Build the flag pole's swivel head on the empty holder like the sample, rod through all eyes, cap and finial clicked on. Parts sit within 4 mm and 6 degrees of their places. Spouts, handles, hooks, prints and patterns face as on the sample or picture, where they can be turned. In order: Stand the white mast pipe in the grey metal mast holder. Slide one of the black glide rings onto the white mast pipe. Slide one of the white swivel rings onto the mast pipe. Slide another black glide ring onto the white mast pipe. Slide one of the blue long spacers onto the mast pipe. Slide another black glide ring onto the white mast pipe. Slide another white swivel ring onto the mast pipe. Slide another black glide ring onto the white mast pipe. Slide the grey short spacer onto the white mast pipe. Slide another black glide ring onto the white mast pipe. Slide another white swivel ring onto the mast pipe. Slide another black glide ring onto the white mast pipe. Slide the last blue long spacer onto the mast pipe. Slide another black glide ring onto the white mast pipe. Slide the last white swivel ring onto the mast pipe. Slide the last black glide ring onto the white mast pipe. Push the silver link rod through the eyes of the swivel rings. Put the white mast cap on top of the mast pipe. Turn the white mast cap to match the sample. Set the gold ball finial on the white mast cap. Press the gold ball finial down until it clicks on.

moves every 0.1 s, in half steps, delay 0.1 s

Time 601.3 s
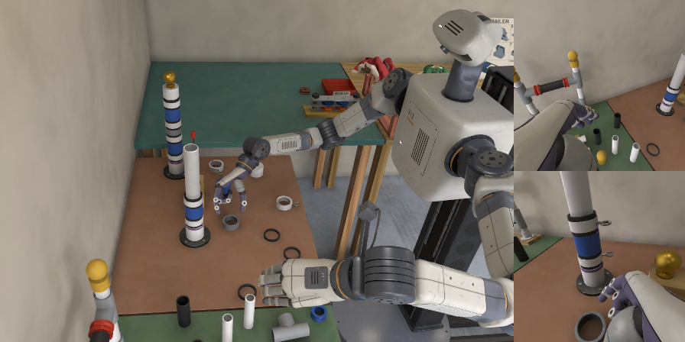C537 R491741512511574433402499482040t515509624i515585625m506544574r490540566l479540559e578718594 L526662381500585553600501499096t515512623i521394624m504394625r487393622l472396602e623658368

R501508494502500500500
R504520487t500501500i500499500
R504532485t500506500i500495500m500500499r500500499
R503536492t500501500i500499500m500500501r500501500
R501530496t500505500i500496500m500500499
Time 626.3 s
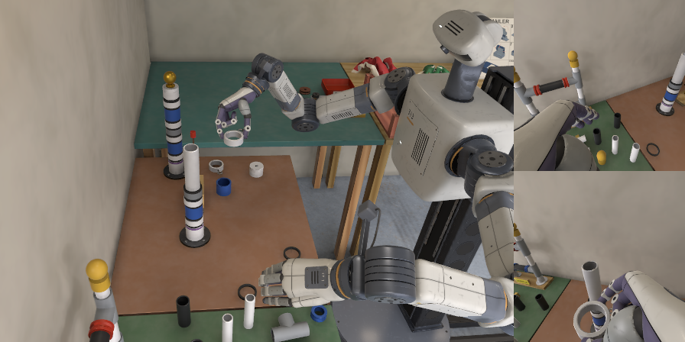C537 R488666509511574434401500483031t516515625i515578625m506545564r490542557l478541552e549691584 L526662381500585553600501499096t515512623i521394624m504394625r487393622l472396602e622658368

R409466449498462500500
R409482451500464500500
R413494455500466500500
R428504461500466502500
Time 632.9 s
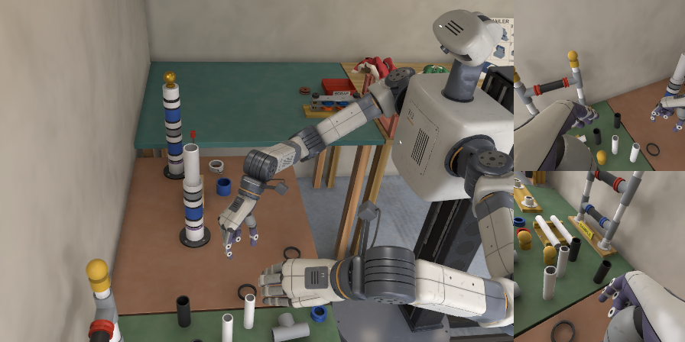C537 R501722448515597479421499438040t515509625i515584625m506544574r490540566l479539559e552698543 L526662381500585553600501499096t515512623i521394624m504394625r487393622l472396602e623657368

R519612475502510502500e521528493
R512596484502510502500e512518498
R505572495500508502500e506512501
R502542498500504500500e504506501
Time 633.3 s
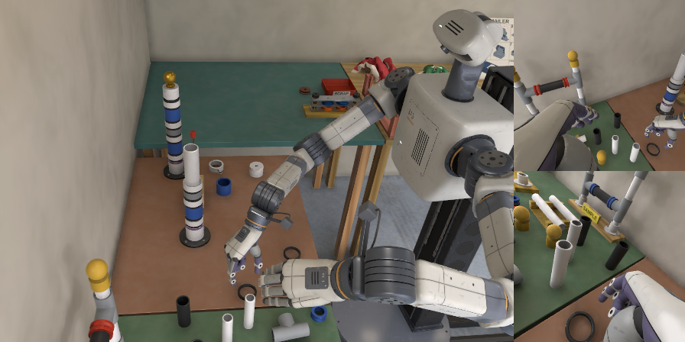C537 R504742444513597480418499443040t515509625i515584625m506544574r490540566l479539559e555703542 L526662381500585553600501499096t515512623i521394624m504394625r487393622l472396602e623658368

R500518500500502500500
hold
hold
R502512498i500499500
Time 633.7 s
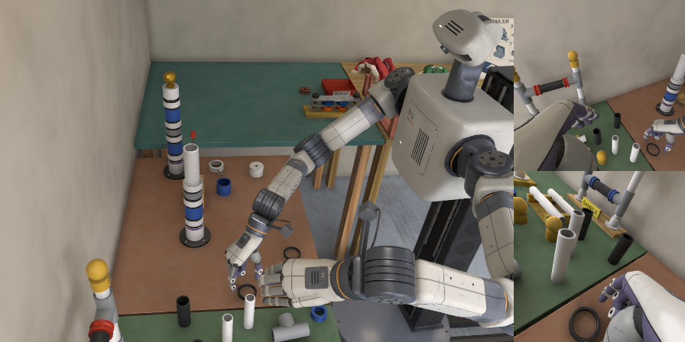C537 R504744444513597479417499444040t515509625i515584625m506544574r490540566l479539559e555703542 L526662381500585553600501499096t515512623i521394624m504394625r487393622l472396602e623658368

R505526495t500504500i500495500m500500499e500500498
R505534495t500503500i500498500m500499500e498496500
R502528498t500504500i500496500e496494501
R500516500t500501500i500501500m500500501e498498500
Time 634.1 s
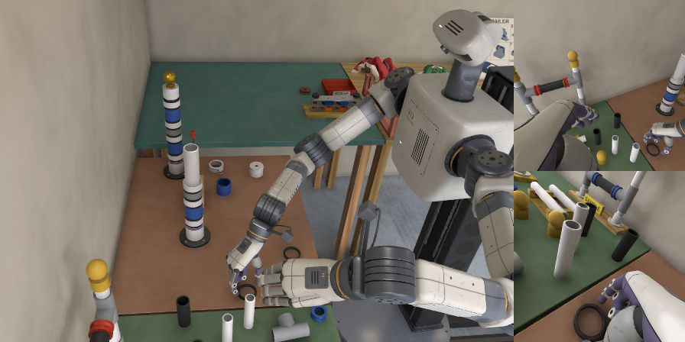C537 R505749443512597480417499444035t515512625i515581625m506543574r490540566l479539559e555702542 L526662381500585553600501499096t515512623i521394624m504394625r487393622l472396602e623657368

hold
Rt500499500
hold
hold
R500502500
hold
R500502500
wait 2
Rt500505500i500495500
R500502500500502500500
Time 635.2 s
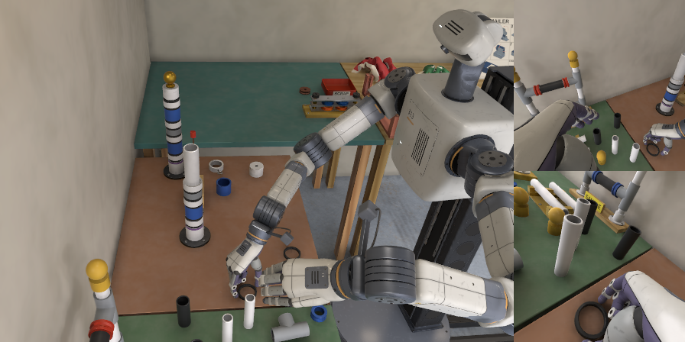C537 R505750443513597479417499444036t515512625i515582625m506544575r490540566l479539559e555702542 L526662381500585553600501499096t515512623i521394624m504394625r487393622l472396602e623658368

Ri500495500
Rt500504500i500495500
Rt500499500i500498500
Rt500502500i500498500m500500498r500500499
Rm500500497r500500498l500500499
Rt500504500i500497500m500500497l500500498
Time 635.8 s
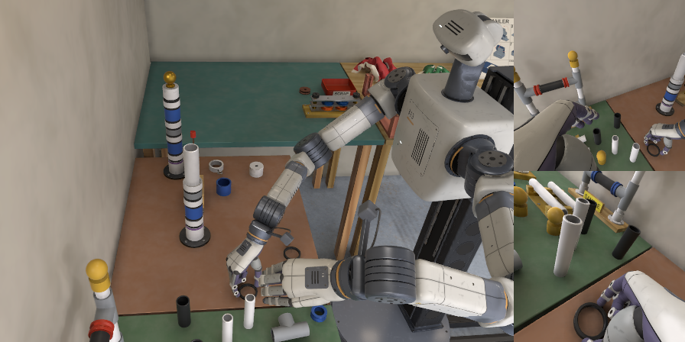C537 R505750443513597479417499445031t515514625i515577625m506544573r490540565l479539559e555703542 L526662381500585553600501499096t515512623i521394624m504394625r487393622l472396602e623658368

Rm500500498r500501498
Rt500504499m500500498
hold
Rr500500499l501500499
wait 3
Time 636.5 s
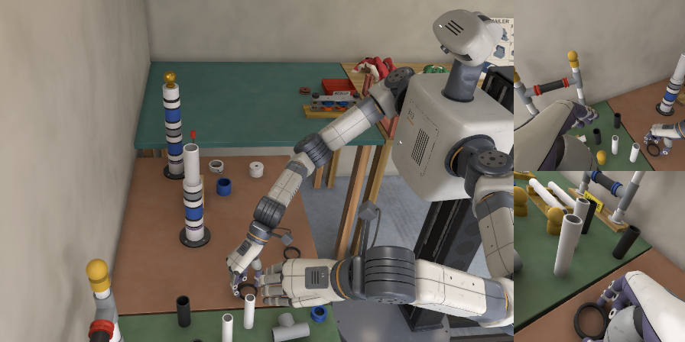C537 R505750443512597479417499445031t515514624i515576626m506544570r490541563l479539556e555703542 L526662381500585553600501499096t515512623i521394624m504394625r487393622l472396602e623658368

R498498500t500503500
R498484502m500500501
R497466504r500500501l500500501
R489440511
R481420523t500502500
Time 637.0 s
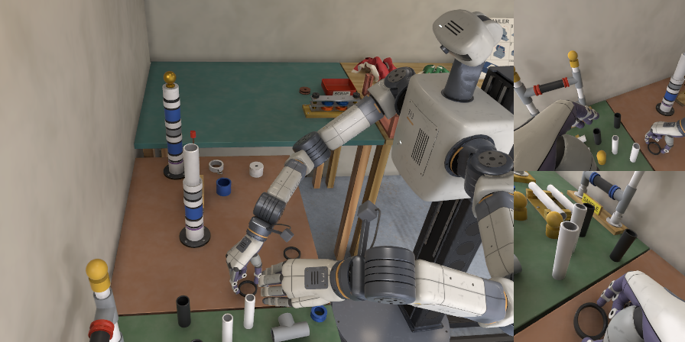C537 R504744444512597479417499445031t515514624i515577626m506544571r490541563l479539557e554701544 L526662381500585553600501499096t515512623i521394624m504394625r487393622l472396602e623658368

R472404532
R469398538i501498500m500500501e465456529
R465396541502502500500e465450529
R465400543
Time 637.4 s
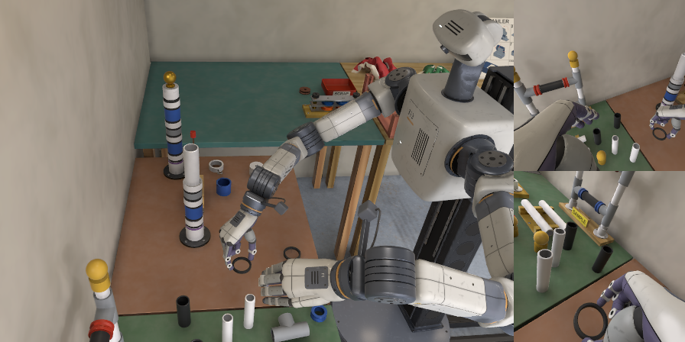C537 R498725451512597480416499445031t515514624i515577626m506544572r490541564l479539557e547693549 L526662381500585553600501499096t515512623i521394624m504394625r487393622l472396602e623658368

R465400543
R465400543
R467400543
R467402543
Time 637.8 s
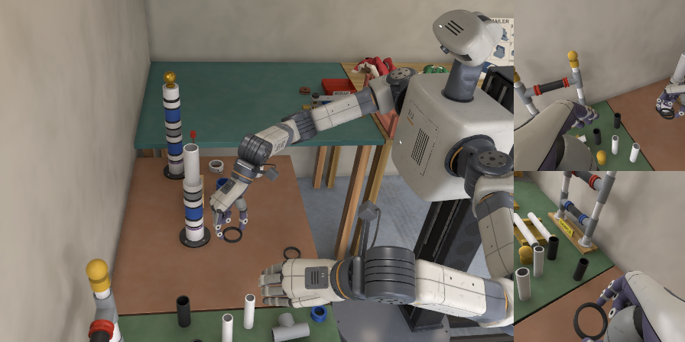C537 R491705460512597480416499445031t515514624i515577626m506544572r490541564l479539557e542684554 L526662381500585553600501499096t515512623i521394624m504394625r487393622l472396602e623658368

R467400543500502500500
R468402545
R466402547
R464404549e484436518
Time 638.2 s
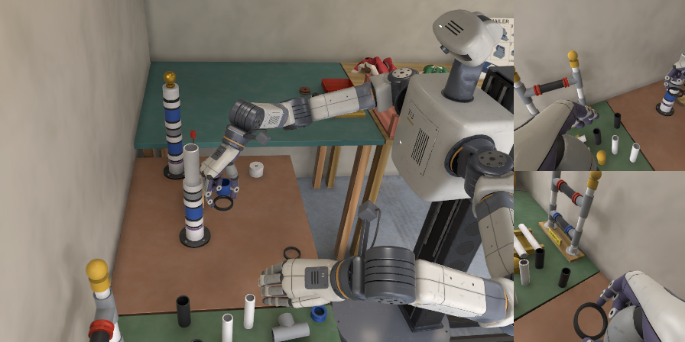C537 R485685469512597480416499446031t515514624i515577626m506544572r490541564l479539557e539674556 L526662381500585553600501499096t515512623i521394624m504394625r487393622l472396602e623658368

R460404552
R459412556
R454420563500502500500
R449432569500504502500
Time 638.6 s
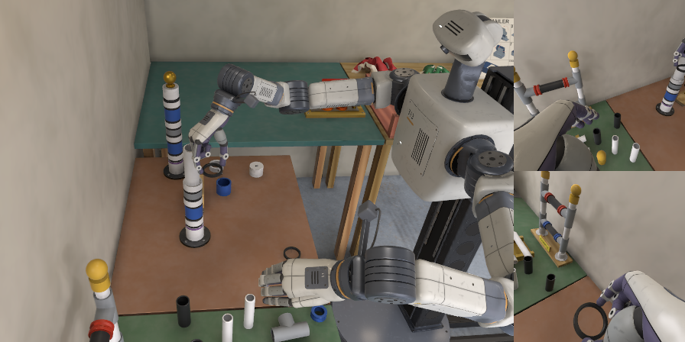C537 R476667480512597480416499446031t515514624i515577626m506544572r490541564l479539557e536661559 L526662381500585553600501499096t515512623i521394624m504394625r487393622l472396602e623658368

R443454574502506502500
R443478572502506500500
R455500556500506500500
R470514536496506499500
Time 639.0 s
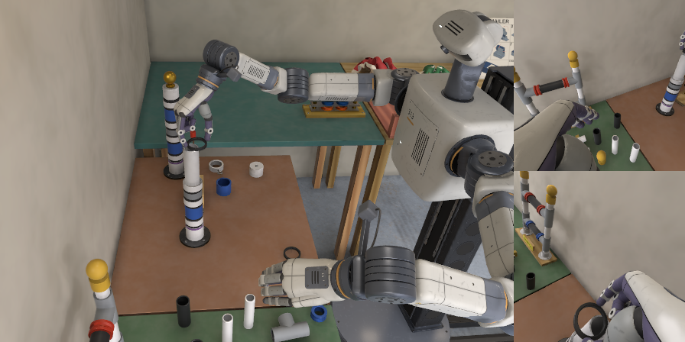C537 R465662494511597479413499450031t515514624i515577626m506544572r490541564l479539557e536655562 L526662381500585553600501499096t515512623i521394624m504394625r487393622l472396602e623658368

R484512518
R495506507
hold
hold
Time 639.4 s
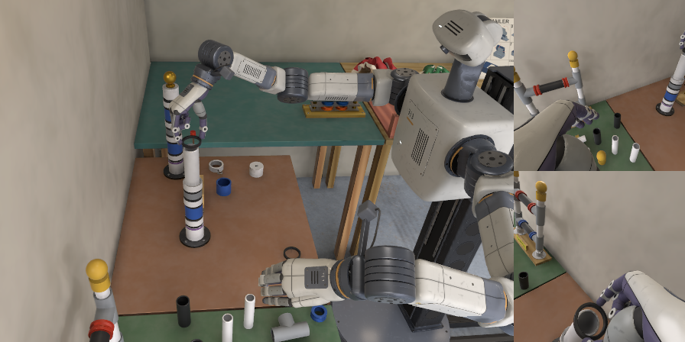C537 R464663496511597478413499451031t515514624i515577626m506544572r490541564l479539557e536656564 L526662381500585553600501499096t515512623i521394624m504394625r487393622l472396602e623658368

hold
R498510498
R496518497
R496522497
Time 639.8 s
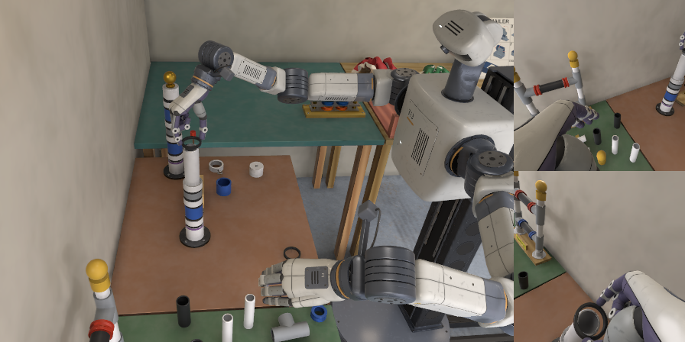C537 R464665496511597478413499451031t515514624i515577626m506544572r490541564l479539557e536657563 L526662381500585553600501499096t515512623i521394624m504394625r487393622l472396602e622658368

R498520498
R500520498
R500520500
R498518502491500495500
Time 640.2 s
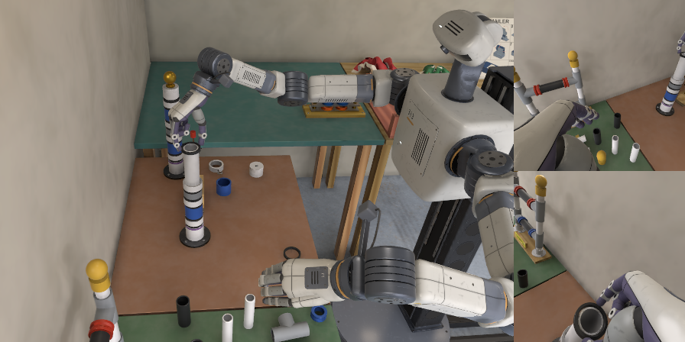C537 R463669495511597478413499451031t515514624i515577626m506544572r490541564l479539557e536660564 L526662381500585553600501499096t515512623i521394624m504394625r487393622l472396602e622658368

R499512504483500490500
R497510506474500485500
R497516506470500484500
R495526507469500482500
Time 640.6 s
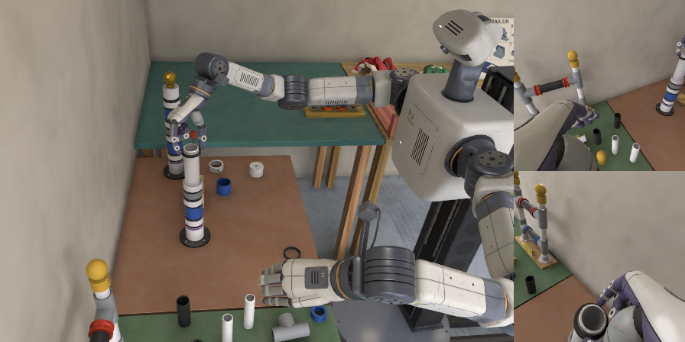C537 R463671496519591463413499451031t515514624i515577626m506544572r490541564l479539557e537664565 L526662381500585553600501499096t515512623i521394624m504394625r487393622l472396602e622658368

R497538504472500484500
R498558502478500489500
R500576502487500494500
R500584500
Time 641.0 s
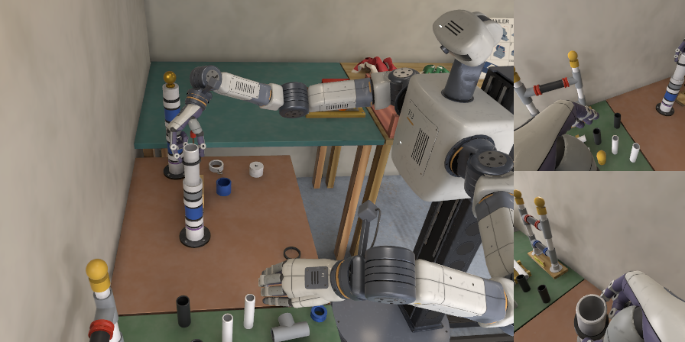C537 R463681496527582450413499451031t515514624i515577626m506544572r490541564l479539557e539673567 L526662381500585553600501499096t515512623i521394624m504394625r487393622l472396602e623658368

R500580500e511538509
R500560500
R500540500
Rt500501500i500499500
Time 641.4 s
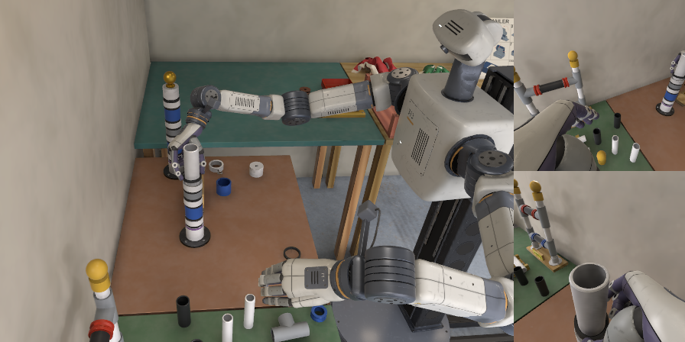C537 R463695496527582450413499451031t515514624i515577626m506544572r490541564l479539557e541679568 L526662381500585553600501499096t515512623i521394624m504394625r487393622l472396602e623657368

R500506500t500499500i500501500
R500500500t500496500i500503500
Rt500496500i500504500
Rt500498500i500505500
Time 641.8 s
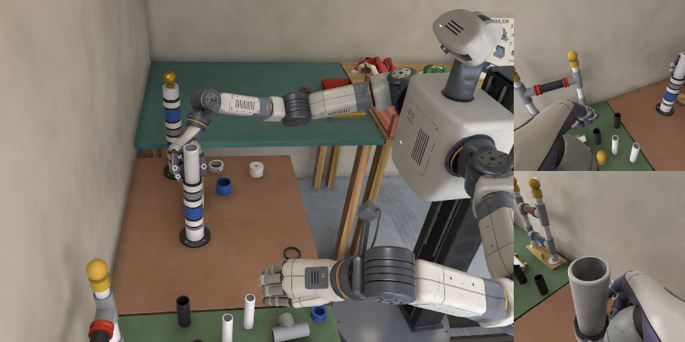C537 R463695496527582450413499451035t515511624i515579626m506544572r490541564l479539557e541680568 L526662381500585553600501499096t515512623i521394624m504394625r487393622l472396602e623658368

Rm500500501r500500501l500500501
Rt500501500i500501500m500500502r500500502l500500502
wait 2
R499492506500506500500t500498500i500503500
R496486515500512500500
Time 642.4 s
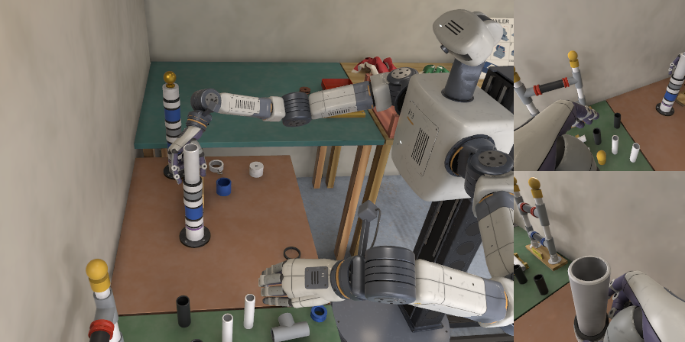C537 R463695496527582450413499452036t515511624i515582626m506544574r490541565l479539559e541680569 L526662381500585553600501499096t515512623i521394624m504394625r487393622l472396602e623657368

R497484523500524498500
R500486528498532498500
R504492528496538499500t500499500
R506496528496538499500
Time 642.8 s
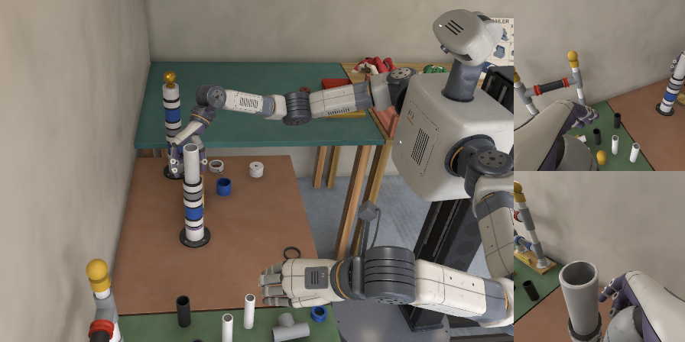C537 R462692501516581444404499471040t515509624i515585626m506544574r490541565l479539559e543683576 L526662381500585553600501499096t515512623i521394624m504394625r487393622l472396602e623657368

R507500525498540498500
R507502523498540500500
R509504521498540500500
R511506521496540501500
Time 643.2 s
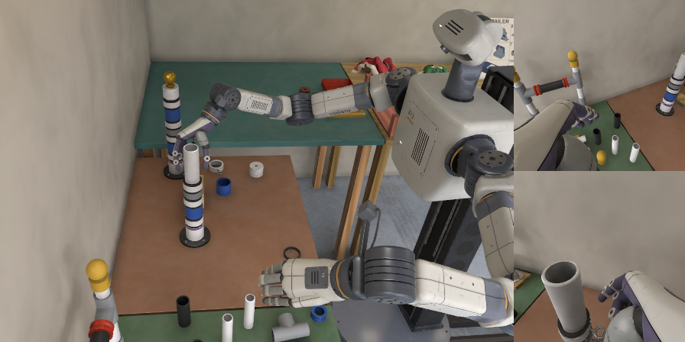C537 R463692505502580441400499495040t515509624i515585626m506544574r490541565l479539559e547688582 L526662381500585553600501499096t515512623i521394624m504394625r487393622l472396602e623658368

R511506523496540499500
R511508523498540500500
R513512523498540500500e514518512
R515516524498540500500
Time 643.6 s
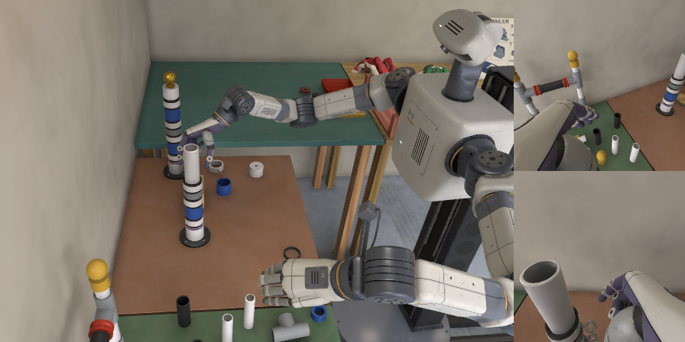C537 R465693510484579441403499526040t515509624i515585626m506544574r490541565l479539559e550693585 L526662381500585553600501499096t515512623i521394624m504394625r487393622l472396602e623658368

R518520528498540500500
R520526532498540500500
R525530535498540500500
R528536541498540500500
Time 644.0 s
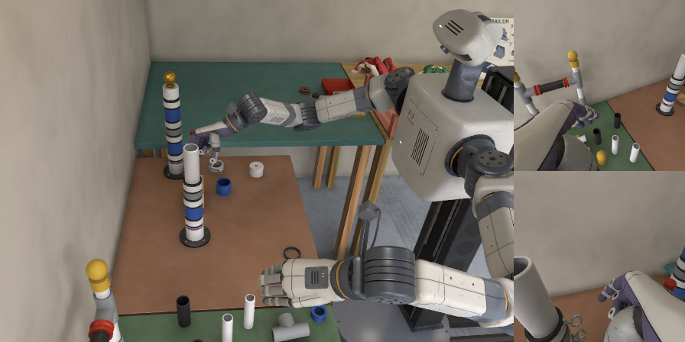C537 R468698517467578446414499551040t515509624i515585626m506544574r490541565l479539559e554698587 L526662381500585553600501499096t515512623i521394624m504394625r487393622l472396602e623658368

R530544546498540502500
R533552552498540502500
R538560558498540502500e539534521
R540564561498540500500e542534525
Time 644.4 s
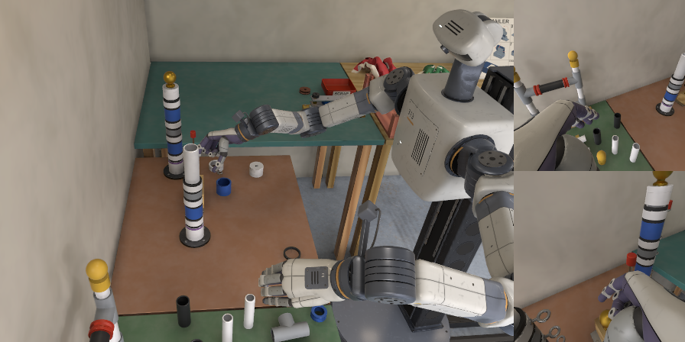C537 R474708528452576457432499573040t515509624i515585626m506544574r490541565l479539559e561706590 L526662381500585553600501499096t515512623i521394624m504394625r487393622l472396602e623658368

R541570563500538500500e545534522
R543574565500540502500e549536520
R543574563498540502500
R540574561498540502500
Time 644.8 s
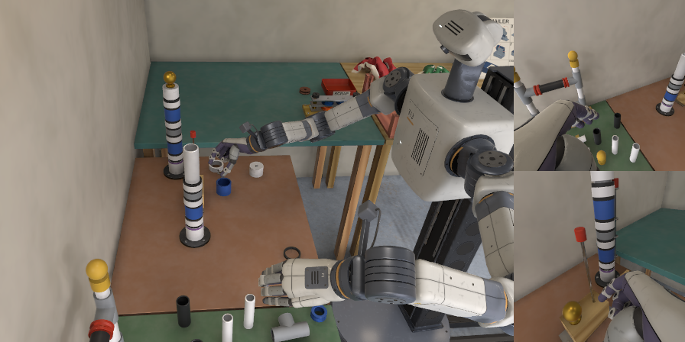C537 R481720539443576469451499587040t515509624i515585626m506544574r490541565l479539559e571713594 L526662381500585553600501499096t515512623i521394624m504394625r487393622l472396602e623658368

R533570554500540502500
R528562543500536502500
R519542526500528502500
R509526511500520500500
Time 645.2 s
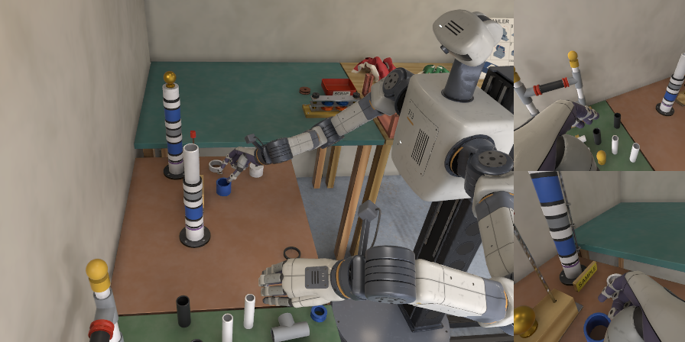C537 R488733550435574484475499597040t515509624i515585626m506544574r490541565l479539559e578718593 L526662381500585553600501499096t515512623i521394624m504394625r487393622l472396602e623658368

R502510502
R500504500
hold
hold
R492510499500502500500e494496499
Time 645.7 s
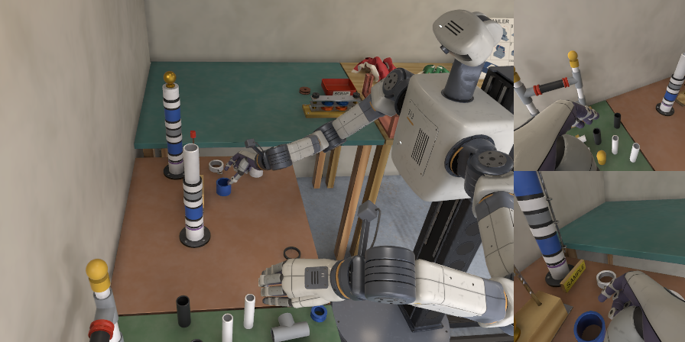C537 R488735551434574488481499598040t515509624i515585626m506544574r490541565l479539559e578719592 L526662381500585553600501499096t515512623i521394624m504394625r487393622l472396602e623658368

R486522498t500503500i500497500
R484532498t500504500i500498500
R490536497t500502500i500498500
R496532499t500503500i500498500
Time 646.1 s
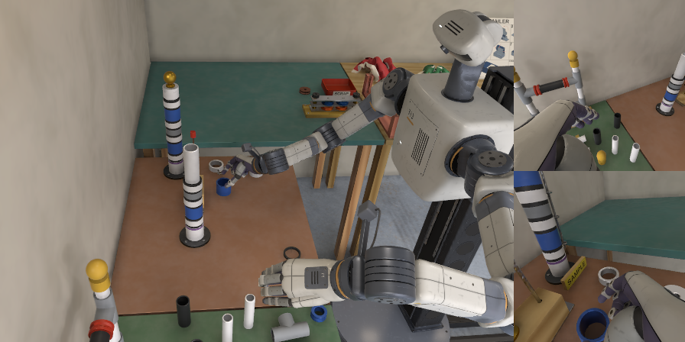C537 R485741550434574489482499598037t515512624i515583626m506544574r490541565l479539559e578719590 L526662381500585553600501499096t515512623i521394624m504394625r487393622l472396602e623658368

R500524500t501500500i500499500
R500514500t500504500i500497500
Rt500499500i500500499
hold
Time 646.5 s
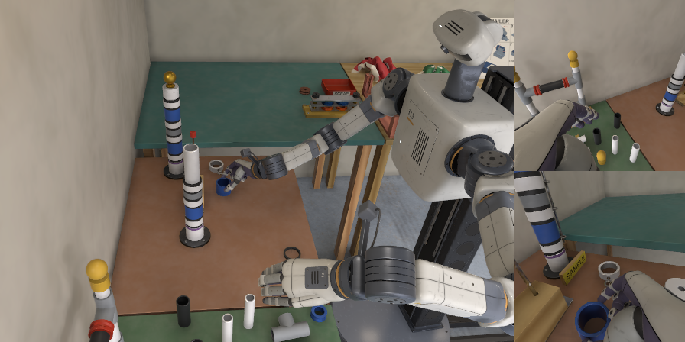C537 R485744550434574489482499598034t515513624i515581625m506544574r490541565l479539559e578720590 L526662381500585553600501499096t515512623i521394624m504394625r487393622l472396602e623658368

Rt500504500i500495500
Ri500495500
Ri500495500
Rt500501500i500499500
Rt500505499i500494499m500500499r500500499l500500499
Rt500509499i500491499m500500497r500500497l501500497
hold
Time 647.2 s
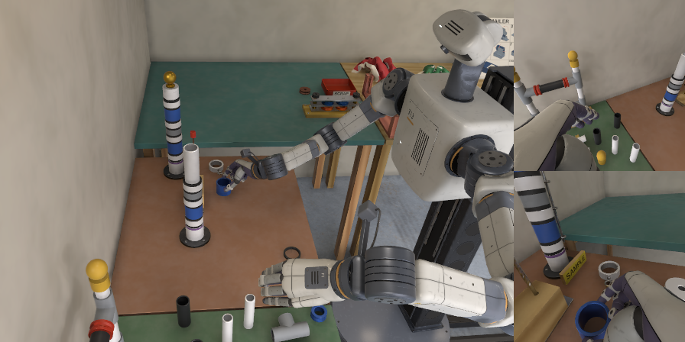C537 R485744550434574488482499598030t515515624i515577625m506544573r490541564l479539558e578720590 L526662381500585553600501499096t515512623i521394624m504394625r487393622l472396602e623658368

Rt501509499i501491499m500500497r500500497
Rm500500497r500500497l501500498
Rm500500497l500500498
Rm500500497r500500497l500500498
Rt500509499m500500497l500500498
R500490500500498500500m500500497r500501497l500501498
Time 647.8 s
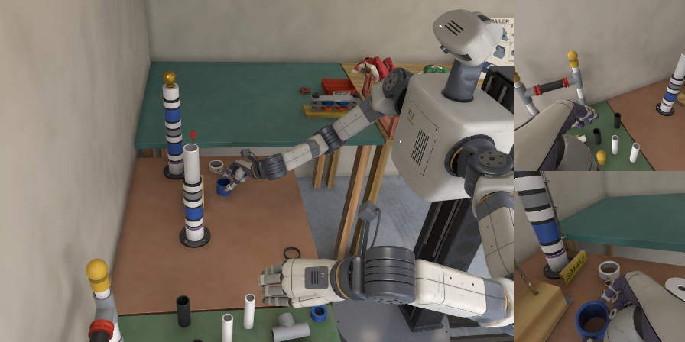C537 R485744550434574489482499598029t515516624i515577625m506544567r490541560l479540554e578720590 L526662381500585553600501499096t515512623i521394624m504394625r487393622l472396602e623658368

R500474498500494502500
R497448492501488504500m500500497l500501498e488486520
R492422483499482504500t501509499m500501498r499501498e478478519
R486400474498480502500e467472508
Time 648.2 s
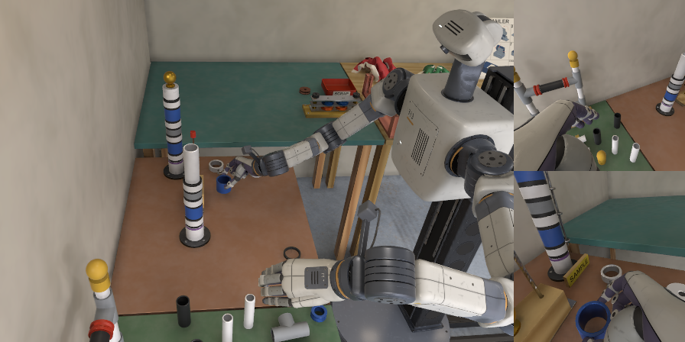C537 R485737549434573485477499597029t515516624i515577625m506544564r490541557l479541552e576718593 L526662381500585553600501499096t515512623i521394624m504394625r487393622l472396602e622658368

R481392464498480502500e459470493
R478390456500482502500e449468482
R478390452500484500500e444466471
R478390452500486500500e441462465
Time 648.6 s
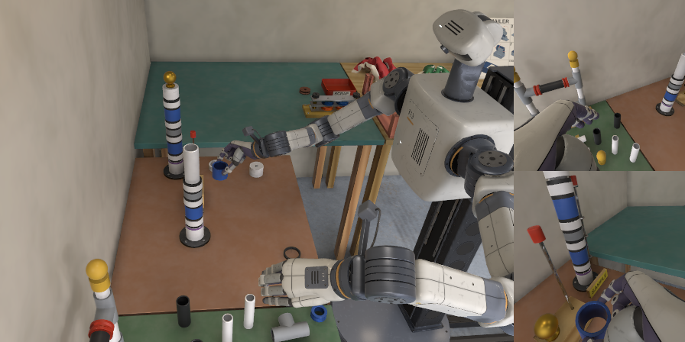C537 R481713540436573475463499593030t515516624i515577625m506545563r490542556l478541551e567712590 L526662381500585553600501499096t515512623i521394624m504394625r487393622l472396602e623658368

R478392452500486500500e442458461
R478392452500484500500e442454459
R478394452500484500500e444450459
R476392453500484500500e444444459
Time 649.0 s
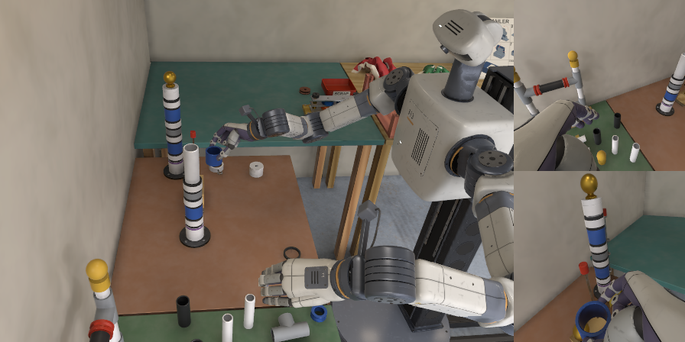C537 R477694532438573469455499589030t515516624i515577625m506545563r490542556l478541551e555703582 L526662381500585553600501499096t515512623i521394624m504394625r487393622l472396602e623658368

R476394453500482500500e448440458
R475394451500480500500e452436456
R477394449500480500500e456434455
R476400441500478500500e460430453
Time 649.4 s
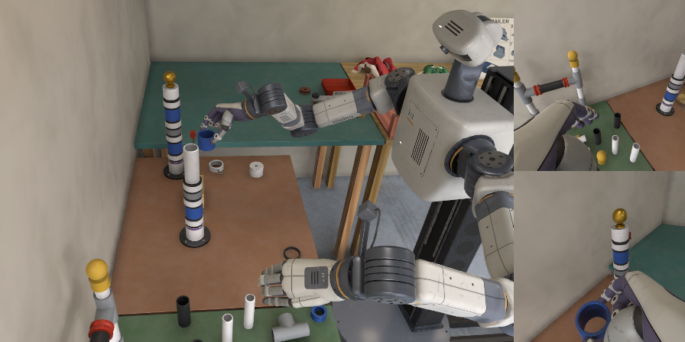C537 R472673522443573462444499583030t515516624i515577625m506545563r490542556l478541551e546690573 L526662381500585553600501499096t515512623i521394624m504394625r487393622l472396602e622658368

R475408433500476500500
R474428421500476500500
R474454409500478500500e479444450
R479484416500482500500e484450472
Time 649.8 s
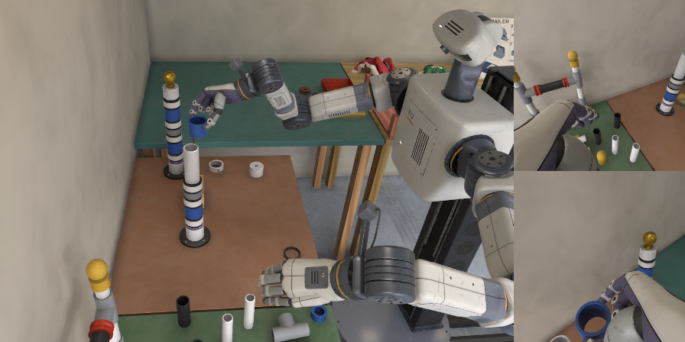C537 R467656504451574453430499571030t515516624i515577625m506545563r490542556l478541551e540677562 L526662381500585553600501499096t515512623i521394624m504394625r487393622l472396602e623658368

R484506438502488500500e489460491
R492514467502494498500e494476501
R496510488
hold
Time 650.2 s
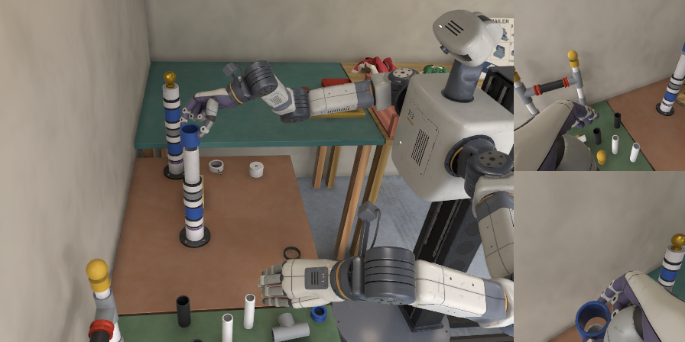C537 R465657496455575451426499567030t515516624i515577625m506545563r490542556l478541551e538671561 L526662381500585553600501499096t515512623i521394624m504394625r487393622l472396602e623658368

hold
hold
R502510498
R502520498
R502524498
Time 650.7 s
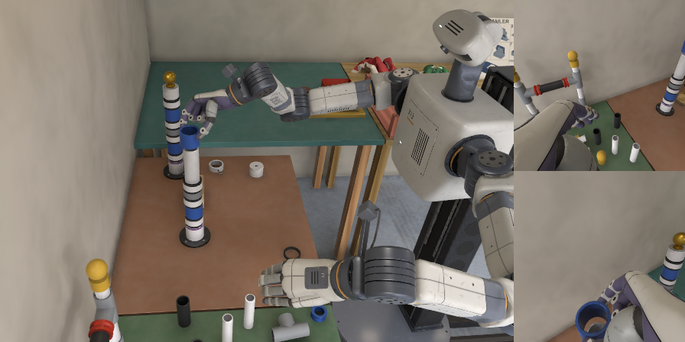C537 R465658495455575451426499567030t515516624i515577625m506545563r490542556l478541551e538673561 L526662381500585553600501499096t515512623i521394624m504394625r487393622l472396602e623658368

R500522500
R500524500
R500532500
R500556500
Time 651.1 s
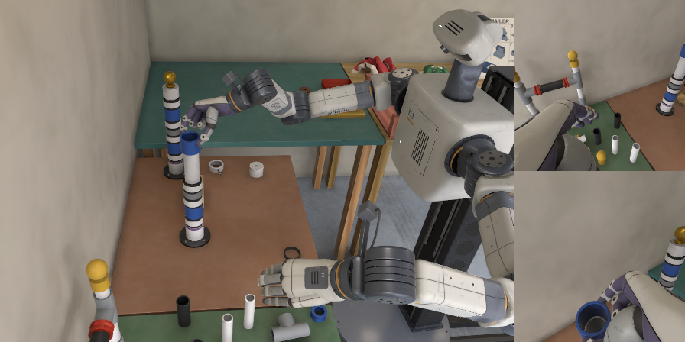C537 R465663495455575451426499567030t515516624i515577625m506545563r490542556l478541551e539676562 L526662381500585553600501499096t515512623i521394624m504394625r487393622l472396602e623658368

R500578500
R500592500e519550522
R500590500498498502500e519548522
R500570500e516538516
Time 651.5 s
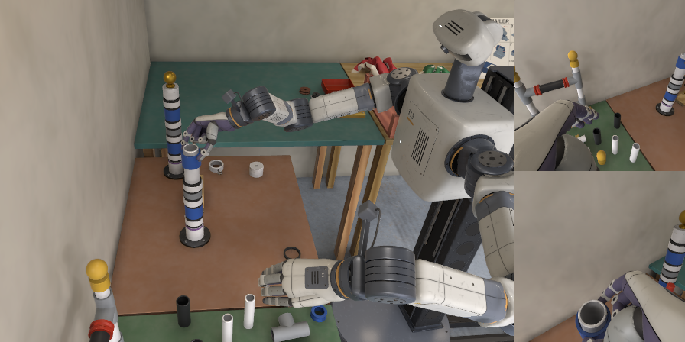C537 R465678495455574451426499567030t515516624i515577625m506545563r490542556l478541551e543685565 L526662381500585553600501499096t515512623i521394624m504394625r487393622l472396602e623658368

R500546500500500500500t501507499i501493499r500501500l500501500e511524507
R500520500t500502500i500498500
R500508498t500499500i500501500r500499500l500499500
Rt500497500i500503500r500499500l500499500
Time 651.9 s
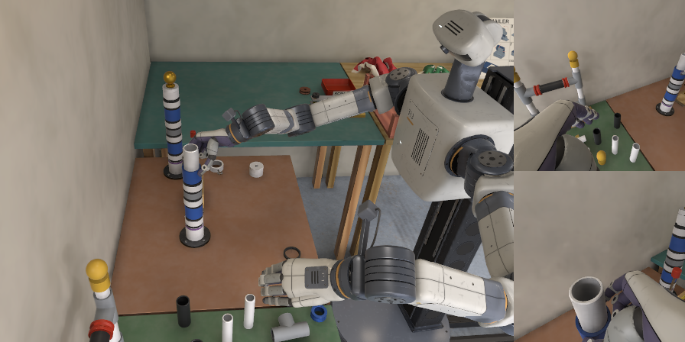C537 R465687495455574451426499567031t514515624i515578625m506545563r490542556l478541551e544689566 L526662381500585553600501499096t515512623i521394624m504394625r487393622l472396602e622658368

R500500500t500496500i500503500
Rt500497500
Ri500502500m500499503r500499502l501500502
Rm500500506r500499504l501499503
